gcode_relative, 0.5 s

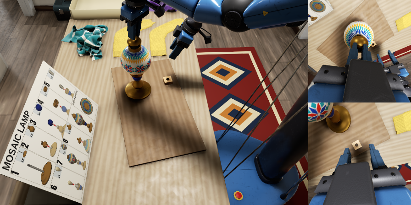R 435 -261 173, 43 -5 -90, -13 -99 0, 50. L 592 -190 317, 11 -10 -99, -63 -78 1, 14. Base. Camera 545 563 848, -2 -63 -78, -100 4 0

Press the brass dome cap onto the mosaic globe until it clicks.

T2 G91 G1 X0.7 Y-1.1 Z-7.2 A0.2 B-0.3 C-0.1 S0.0
